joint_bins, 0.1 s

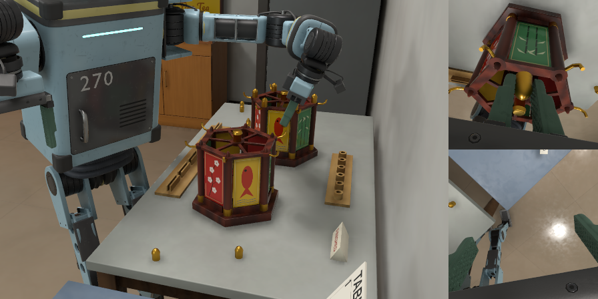R joints -17 128 27 105 121 -77 29, 412 -381 371, 0 0 -100, 0 -100 0, 110. L joints 97 48 -84 86 108 -102 70, 454 276 266, -32 -18 -93, 49 -87 0, 19. Torso joints 508. Base. Camera 1151 -609 690, -66 63 -42, 69 72 0

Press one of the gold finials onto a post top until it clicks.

127 128 128 128 128 128 128 255 127 123 128 132 128 135 145 0 128 128 128 128
